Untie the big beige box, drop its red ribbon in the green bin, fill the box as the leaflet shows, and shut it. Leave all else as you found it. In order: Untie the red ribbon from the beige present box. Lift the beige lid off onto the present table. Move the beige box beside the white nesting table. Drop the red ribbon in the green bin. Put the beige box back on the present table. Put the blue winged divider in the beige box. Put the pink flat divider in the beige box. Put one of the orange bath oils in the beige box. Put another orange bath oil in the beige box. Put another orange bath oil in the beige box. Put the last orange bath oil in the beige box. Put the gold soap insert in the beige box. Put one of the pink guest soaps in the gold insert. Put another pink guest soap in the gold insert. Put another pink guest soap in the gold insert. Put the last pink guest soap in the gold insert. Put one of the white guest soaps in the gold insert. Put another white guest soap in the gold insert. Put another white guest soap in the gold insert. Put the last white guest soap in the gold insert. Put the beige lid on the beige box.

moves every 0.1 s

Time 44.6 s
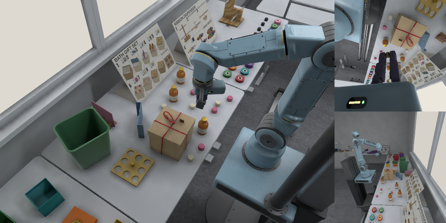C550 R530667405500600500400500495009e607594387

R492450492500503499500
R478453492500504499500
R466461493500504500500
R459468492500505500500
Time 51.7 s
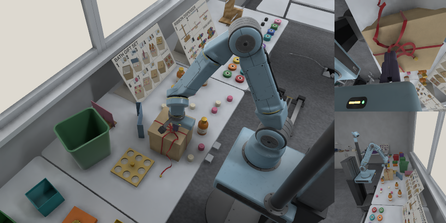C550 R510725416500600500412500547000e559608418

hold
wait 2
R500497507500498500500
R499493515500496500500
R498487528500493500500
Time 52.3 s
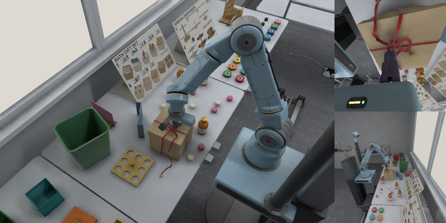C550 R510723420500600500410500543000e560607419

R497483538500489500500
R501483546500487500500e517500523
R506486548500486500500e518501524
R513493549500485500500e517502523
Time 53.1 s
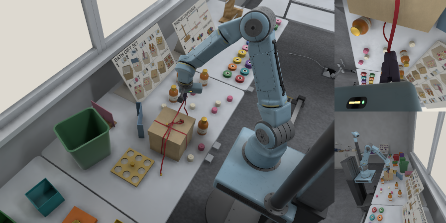C550 R522721458500600500400500503000e574609439

R526530532500489500500e505514527
R526532530500491500500e504516528
R527533529501492500500e504517529
R526533528501492500500e504519529
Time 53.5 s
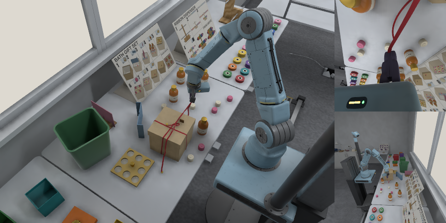C550 R532733470500600500400500491000e576616451

R526534529500492500500
R526534530500491500500
R526533530500491500500
R526533529501492499500
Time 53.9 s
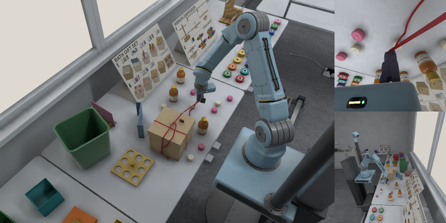C550 R545750484500600499403500476000e579626464

R526533528501492500500
R525532527500492500500
R524529527500493500500
R518522520501494500500
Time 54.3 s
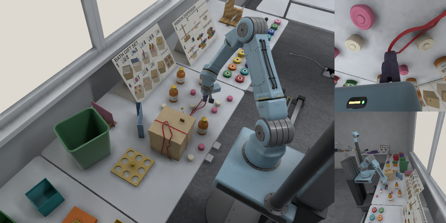C550 R555764496500600500406500465000e584637475

R511514512501496500500
R505506505
R501502502
R500500500
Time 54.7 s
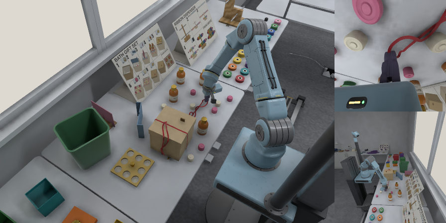C550 R557766498500600500407500463000e586641478

hold
hold
hold
R500498500500500500516
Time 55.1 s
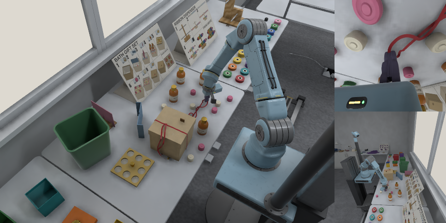C550 R557766498500600500407500463000e585640478

R500494500
R500488500
R500480500e513488493
R500466500e519479487
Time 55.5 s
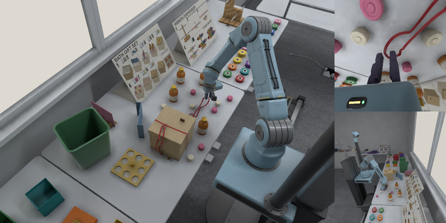C550 R557759498500600500407500463016e588637476

R499454498e519471480
R493452490500499500500e513468475
R486456481500498500500e506471473
R479466472499493500500
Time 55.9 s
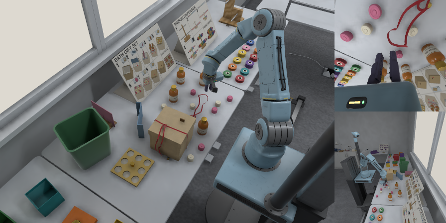C550 R553739492500600501408500460016e594624465

R474476465499488500500
R470482460500487500500
R469484458500488500500
R469485458500489500500
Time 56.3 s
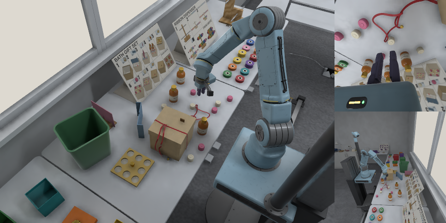C550 R540731475500600501417500444016e588616456

R469485458500489500500e484490482
R468484457499488500500
R469484458499489500500
R469485458500489500500
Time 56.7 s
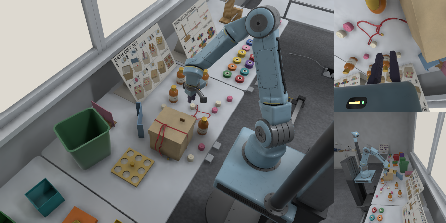C550 R527724457500600500428500431016e581612447

R469485458500489500500
R469485458500489500500e484497487
R469485459500489500500
R469485459499489500500
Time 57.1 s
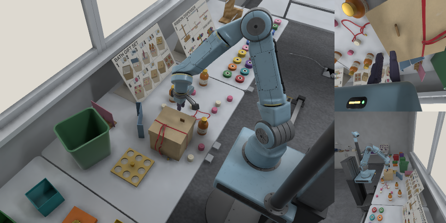C550 R513717439500600501440500420016e574610440

R469485458499489500500
R472492461500489500500
R477500468500491500500
R485509481500495500500
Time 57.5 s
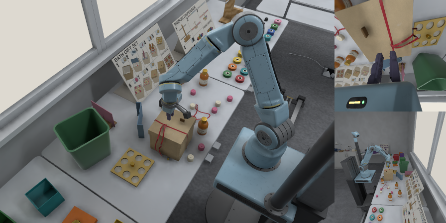C550 R502715423500600500453500412016e565611435

R494514493
R499511499
hold
hold
hold
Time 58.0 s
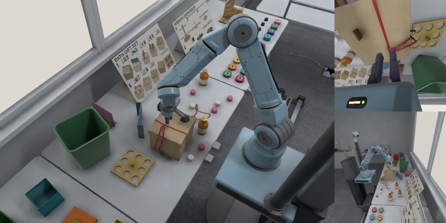C550 R501719422500600500453500412016e561613436

hold
R503507499
R505515498e495506506
R504521498e491509507
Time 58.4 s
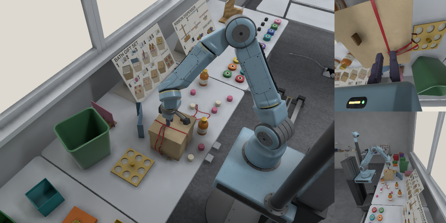C550 R503723422500600500453500412016e560614437

R504522499
R502517499
R501510500
R500505500
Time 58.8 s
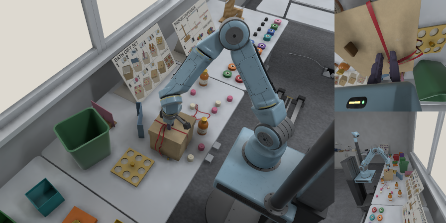C550 R503730422500600500453500412016e556617438

hold
hold
R500500500500500500484
hold
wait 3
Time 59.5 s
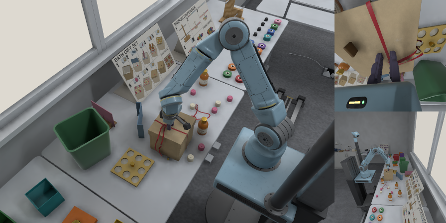C550 R503729421500600501453501412015e555617438

hold
R500501500
hold
R500500500
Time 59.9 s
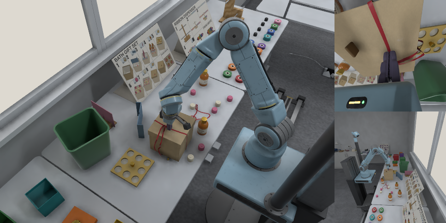C550 R503730422500600501453500412000e555617438

R500496500
R500491500
R500488500
R500489500
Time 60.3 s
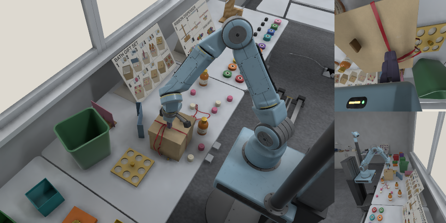C550 R503726422500600501453500412000e557616437

R500494500
R500498500
hold
hold
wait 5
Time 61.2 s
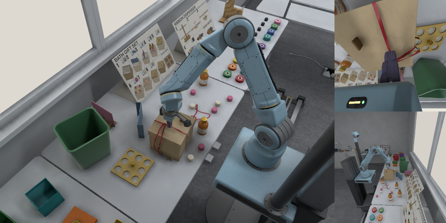C550 R503725422500600500453500412000e558615437

R500492501
R500482502
R501470503
R501461504
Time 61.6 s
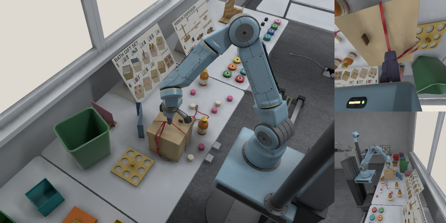C550 R503717422500600501453500412000e563612435

R502458504e526485492
R501458504
R501458505
R501458504
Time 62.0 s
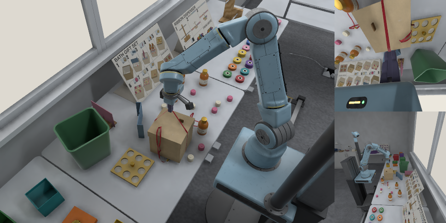C550 R504699424500600501453500412000e574605430

R501458504
R501457505
R501458504
R499463500e510495491
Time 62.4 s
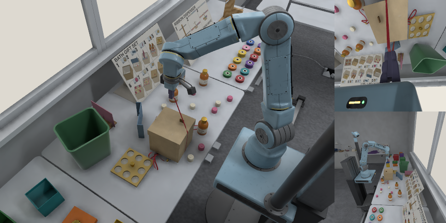C550 R505680426500600500453500412000e581601423

R491488485e495501500
R483515470
R478529461
R480531460
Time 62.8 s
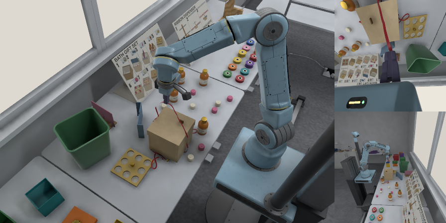C550 R498683415500600501453501412000e574603424

R480531459
R479530459
R478528458
R479527459e462519495
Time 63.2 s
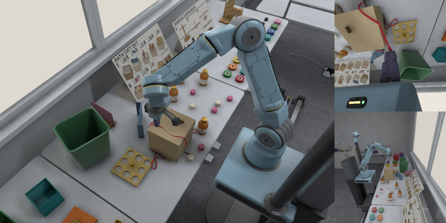C550 R489696398500600501453501412000e558609423

R482533463
R487540469499500501500
R495546479
R503551489
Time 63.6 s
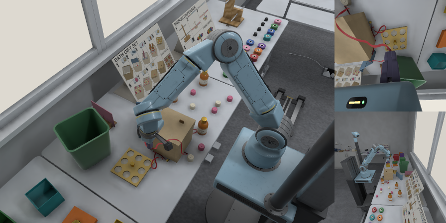C550 R484713384500600500453500412000e543618420

R508553496
R510553497e477521500
R513552498e477521499
R516551499e478520495
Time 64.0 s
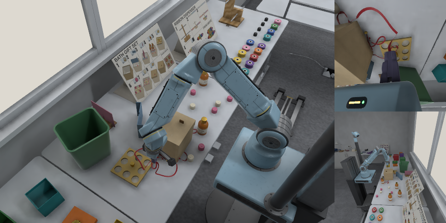C550 R488736382500600500453500412000e533627420

R518550498e479520491
R517546498
R514535499
R509522500
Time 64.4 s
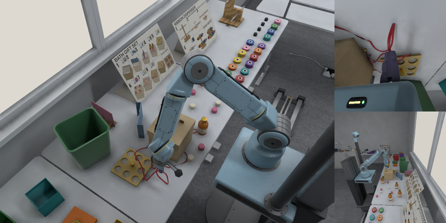C550 R495756381500600500453500412000e524635415

R505510500
R501503500
R500500500
hold
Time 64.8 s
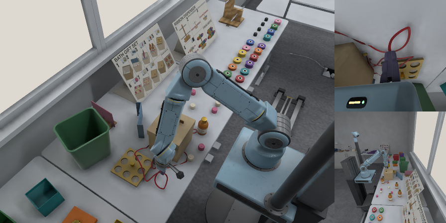C550 R496758382500600500453500412000e523637414

hold
hold
R500498500500500500522
R500495500
